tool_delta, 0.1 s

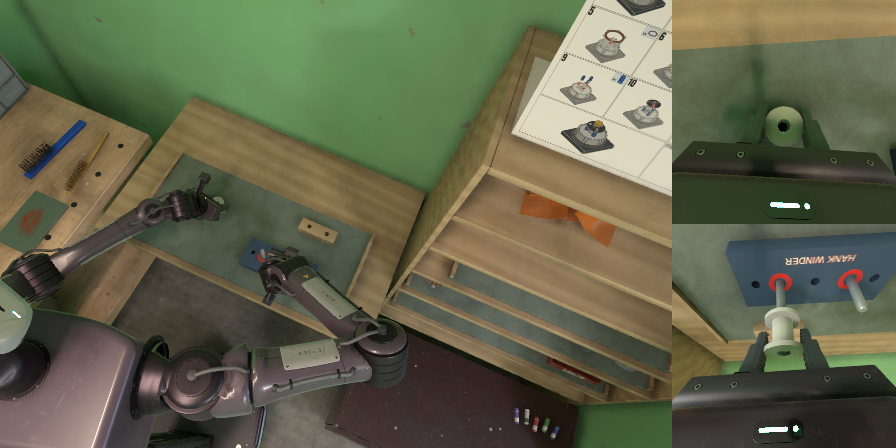R -19 1156 416, 20 83 52, -93 0 36, 39. L -261 1242 620, 32 81 49, 83 0 -56, 39. Base. Camera 1282, 7 91 41, 100 -8 0

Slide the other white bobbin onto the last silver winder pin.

R501499502500500500490 L498500501500500500491 B500500500
